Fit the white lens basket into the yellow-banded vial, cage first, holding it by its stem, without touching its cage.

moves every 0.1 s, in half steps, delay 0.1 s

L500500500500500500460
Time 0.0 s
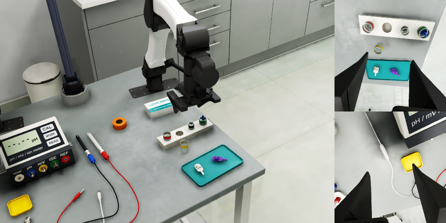C537 R366687443501600500593499536075 L505686495499600500594501535075

L504502479493498496460
L509502449483498489463
L514510419478496486500
L516522401480496487500
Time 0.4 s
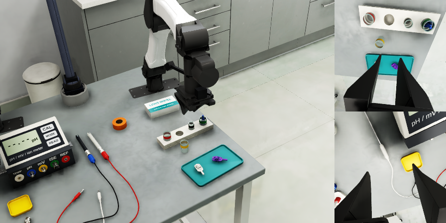C537 R366687443501600500593499536075 L506686489503600493593499536031

L517536395481496488500
L518542393483496489500
L519548396483496489500
L518552400483496489500
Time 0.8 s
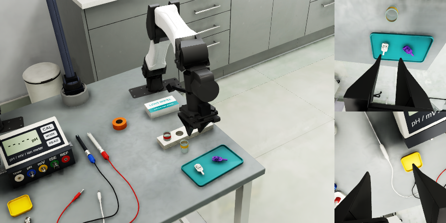C537 R366687443501600500593499536075 L509692469511598482592497538031

L518556412481496488500
L514556426476494485500
L511542450480494487500
hold
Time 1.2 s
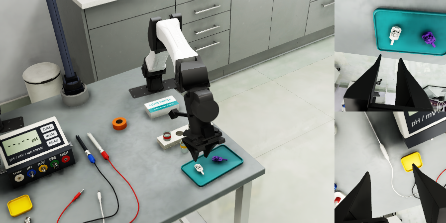C537 R366687443501600500593499536075 L512703454519593470591495541031

L503504492
hold
L501498498
L505508496498502499500
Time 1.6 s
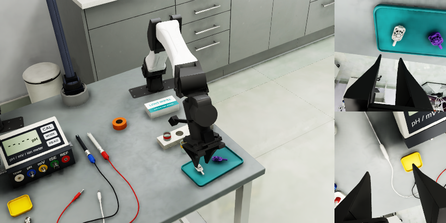C537 R366687443501600500593499536075 L512704453521592468591494541031

L510526495498506499500
L510538495499508497500
L507540497499506497500
L503534499
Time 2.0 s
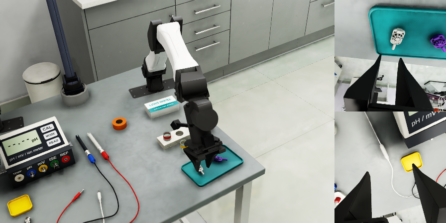C537 R366687443501600500593499536075 L514709452521592466592493539031

L502528501500502500500
L503520499
hold
L500506500
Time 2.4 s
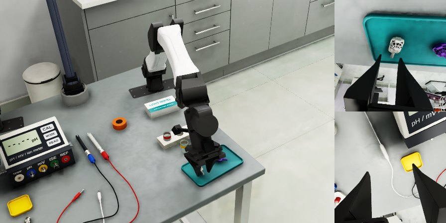C537 R366687443501600500593499536075 L514713452521592466592493538031

hold
hold
L501504498
L503506499500502500474
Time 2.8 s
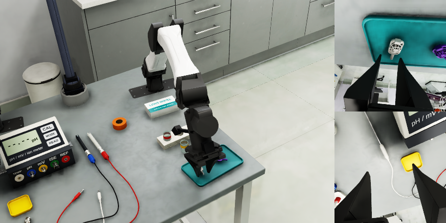C537 R366687443501600500593499536075 L514713452521592466592493538031

L503506499
hold
hold
hold
L501496498497500501497
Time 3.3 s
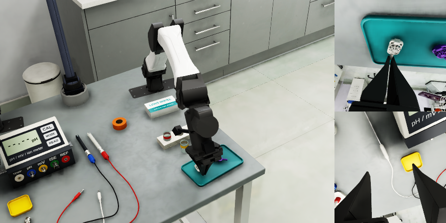C537 R366687443501600500593499536075 L514714452521592466592493538004

L502484497496500500500
L502478497497492501500
L501480498498476503507
L505482503501464506500
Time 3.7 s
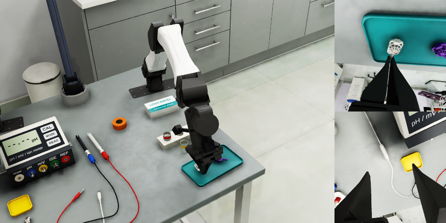C537 R366687443501600500593499536075 L514712452521591466592494539003

L509488508503458507500
L513490513506458506500
L515492517504458505500
L519494522504458505500
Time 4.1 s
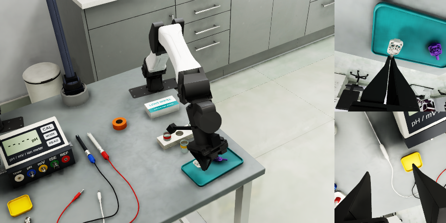C537 R366687443501600500593499536075 L516709453525593472580497560003

L523498527505458503500
L527500529503458502500
L529502533503458502500
L531502534502458501500
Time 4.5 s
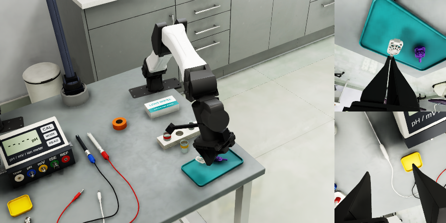C537 R366687443501600500593499536075 L520708457529594481561497579004

L534500536503458499500
L536500537503458499500
L535500539503458499500
L536498540501456498500
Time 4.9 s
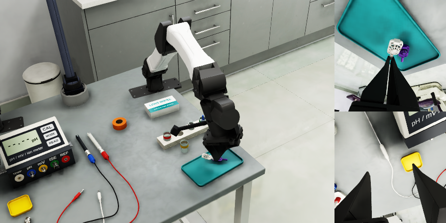C537 R366687443501600500593499536075 L526709463532594491538496592004

L536498540502456497500
L535498539500458496500
L531498536500458496500
L530498535502458494500
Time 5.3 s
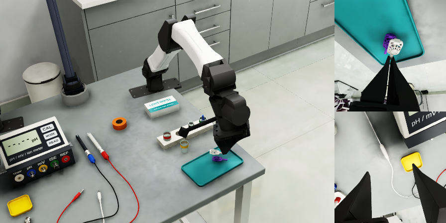C537 R366687443501600500593499536075 L532709470534594501511495599004

L529500533502458494500
L526502531502458494500
L523504527501458491500
L520506525501458491500
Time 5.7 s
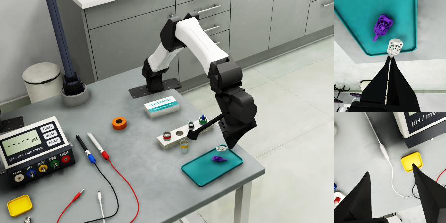C537 R366687443501600500593499536075 L537709476536593511485495599004

L514510519502460489500
L510512514502460489500
L509512508500460488500
L505508503499468490500
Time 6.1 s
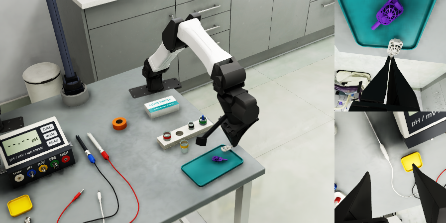C537 R366687443501600500593499536075 L540711480537591521459496591004

hold
hold
hold
L499504502
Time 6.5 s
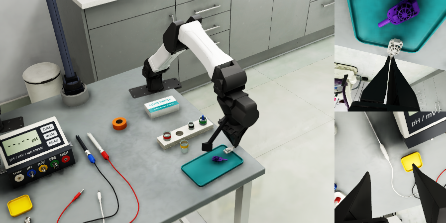C537 R366687443501600500593499536075 L540712480537589525447498585004

L496506502501502498500
L499506502
L502504501501500498522
hold
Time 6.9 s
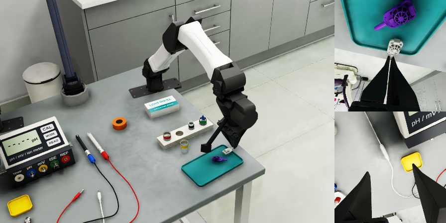C537 R366687443501600500593499536075 L540713480537589526447498585004

hold
hold
L502500501499500502500
L502500501494500513500
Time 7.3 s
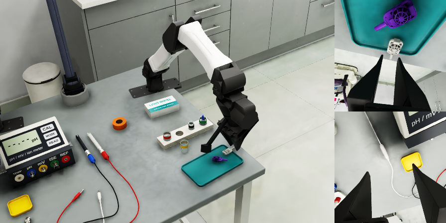C537 R366687443501600500593499536075 L540713480537589526447498585026

L498498499487502527500
L500496500482502536500
L502498501480502539500
L501500503480502539500
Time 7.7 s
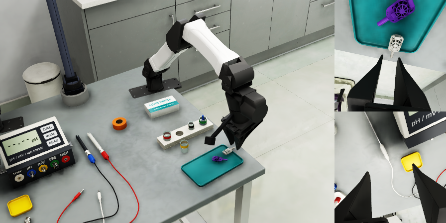C537 R366687443501600500593499536075 L540712480522596517448496585026

L501500503478502538500
L501500503478502538500
L499500502476502537500
L497500501475502539500
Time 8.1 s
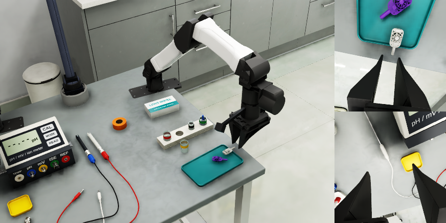C537 R366687443501600500593499536075 L541712481498600503450496586026

L497500501474502538500
L497502498473502535500
L497502498473500535500
L497502501471498534500
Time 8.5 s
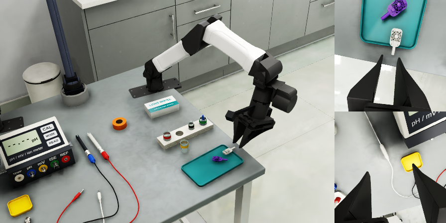C537 R366687443501600500593499536075 L540713480475596486451500587026

L497502501472498532500
L497502501482498521500
hold
L500500500
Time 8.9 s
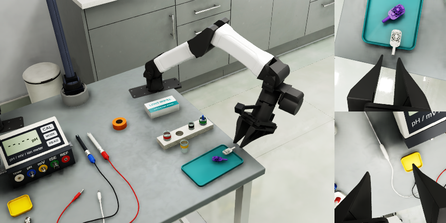C537 R366687443501600500593499536075 L540713480460587472449504586026

hold
hold
L489508498496502502492
L482514495
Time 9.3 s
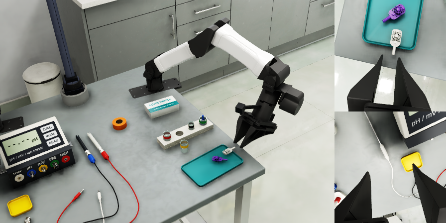C537 R366687443501600500593499536075 L540713480460587472449504586025

L480516494496502502500
L483510494496500502500
hold
hold
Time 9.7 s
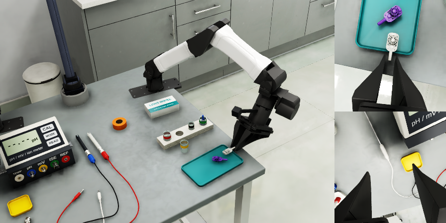C537 R366687443501600500593499536075 L537716480458586471449505586018

L495500497
L495500497499500502488
hold
hold
L499500497499500502497
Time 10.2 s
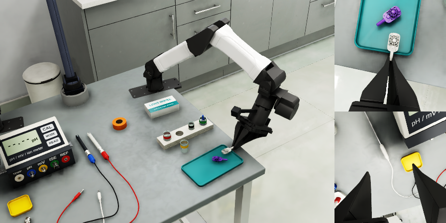C537 R366687443501600500593499536075 L537716480458586471450505586004

L499498497
L502490497497500501500
L505482496497500498507
L505476496495500497500
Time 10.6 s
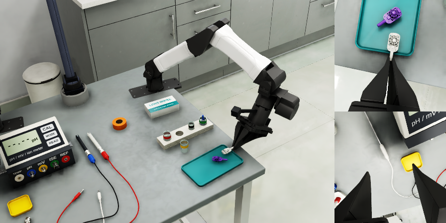C537 R366687443501600500593499536075 L537716480458586471450505586003

L505472496495500497500
L500478496495500497500
hold
hold
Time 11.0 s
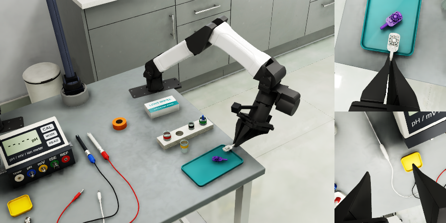C537 R366687443501600500593499536075 L538712479460586469450508586004

hold
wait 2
L500494500506510490500
L499488502513520480500
L492482505515524472500
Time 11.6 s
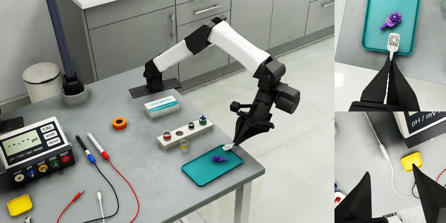C537 R366687443501600500593499536075 L538711479463588472453508588004

L483478508517526470500
L475468510515526469500
L466460512515526469500
L455458514513526468500
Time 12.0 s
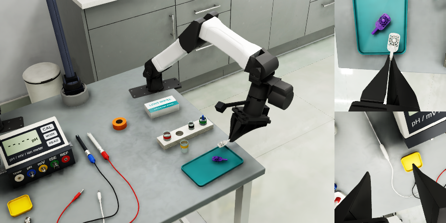C537 R366687443501600500593499536075 L534707480477596487469506595004

L449458517511526467500
L443460518511526467500
L439462518510526466500
L437468517508524465500
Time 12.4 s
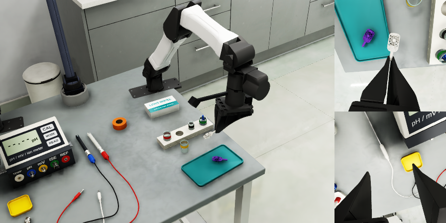C537 R366687443501600500593499536075 L524699483496600497486503599004

L437476517506524464500
L435486516505524463500
L435494516505522463500
L437500517502522463500
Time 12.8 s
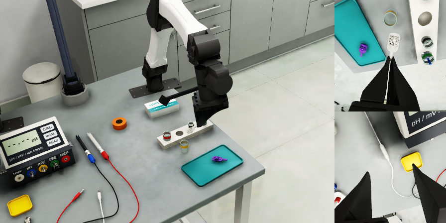C537 R366687443501600500593499536075 L512695486519598500503500600004

L444500517500520462500
L454500513499520464500
L461498509498520463500
L471498505496520462500
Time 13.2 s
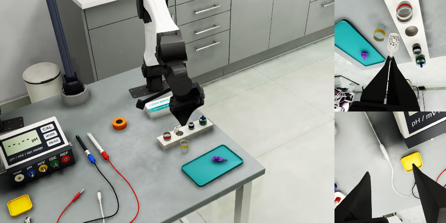C537 R366687443501600500593499536075 L502696489541591496517496599004

L481498504495518463500
L489498502494512475500
hold
hold
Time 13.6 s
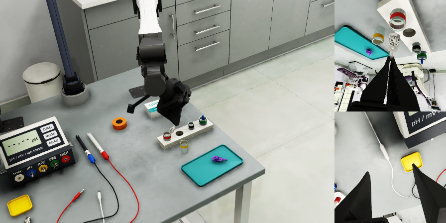C537 R366687443501600500593499536075 L498695490557582489526495596004

hold
L507498493497500486500
L513496487493502474500
L518496476491502466500
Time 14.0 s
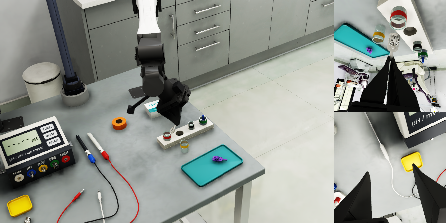C537 R366687443501600500593499536075 L498695489561579488527494596004

L521498466491502466500
L523500465490500467500
L519500470492500469500
L514498478492502469500
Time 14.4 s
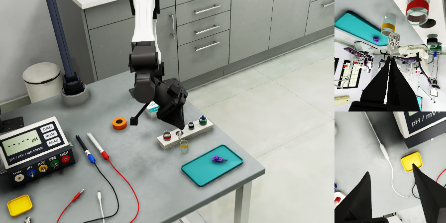C537 R366687443501600500593499536075 L502695484576563483526494596004

L510498485493502470500
L505500492495502478500
hold
hold
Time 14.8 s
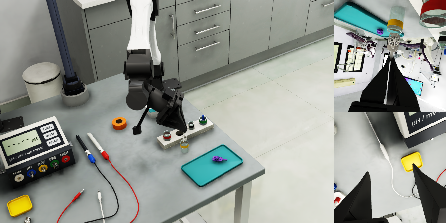C537 R366687443501600500593499536075 L503695481584550480526494596004

hold
L500502500
L498506499502500497500
L497514498
L498520499
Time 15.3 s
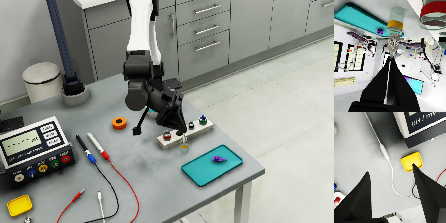C537 R366687443501600500593499536075 L503695481585549480527493596004

L500522500
L500524500
L501524498
L503520499
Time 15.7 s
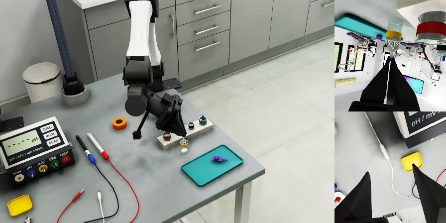C537 R366687443501600500593499536075 L503700481585549480527493596004

L503516499
L501514498
L501510498
hold
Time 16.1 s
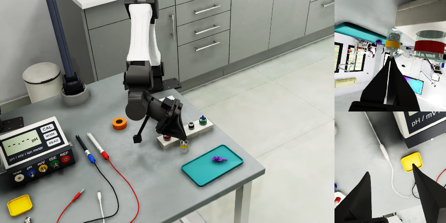C537 R366687443501600500593499536075 L503703481585549480527493596004

hold
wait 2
L502502501498500499510
L502502501498500499506
hold
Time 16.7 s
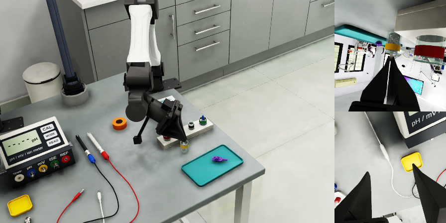C537 R366687443501600500593499536075 L503704481585549480527493596008

hold
L501496498
L501486498
L500472500500500500522
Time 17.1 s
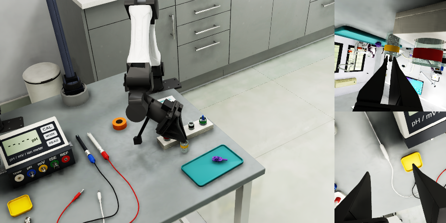C537 R366687443501600500593499536075 L503704481585549480527493596010

L496454502
L489442510
L475434520
L466436528
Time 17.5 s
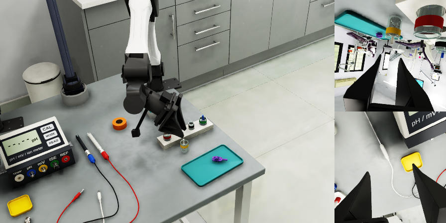C537 R366687443501600500593499536075 L501696482585549480527493596032

L472454522
L488476511
hold
hold
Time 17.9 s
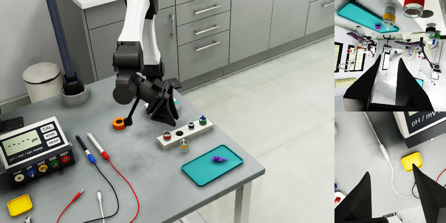C537 R366687443501600500593499536075 L497689486584550480527493596032

hold
hold
hold
hold
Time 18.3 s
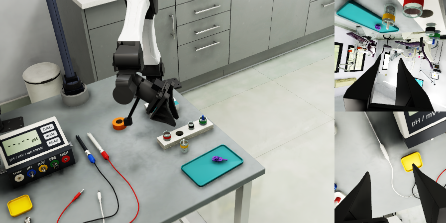C537 R366687443501600500593499536075 L497689486584550480527493596032

hold
hold
hold
hold
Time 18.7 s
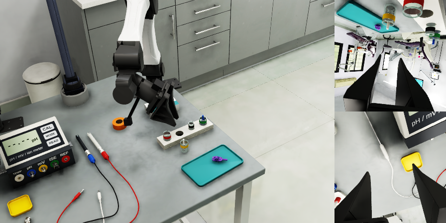C537 R366687443501600500593499536075 L497689486584550480527493596032

done
